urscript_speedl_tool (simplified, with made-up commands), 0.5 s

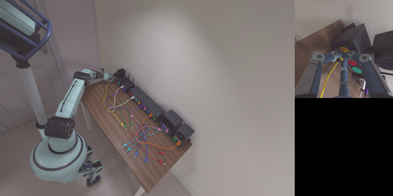R -216 1029 1216, 62 54 57, 78 -43 -45, 5, tips 0 -13 145, 3 2 141, -12 8 145. Base. Camera 1889, 13 72 68, 98 -18 0

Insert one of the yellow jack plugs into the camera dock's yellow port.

speedl(in_tool([-0.006, -0.005, -0.015, 0.00, 0.00, 0.00]), a=5)
rq_move(245)
set_thumb([0.000, 0.000, 0.000])
set_index([0.000, 0.000, 0.000])
set_middle([0.000, 0.000, 0.000])
set_base([0.001, 0.000, -0.002])
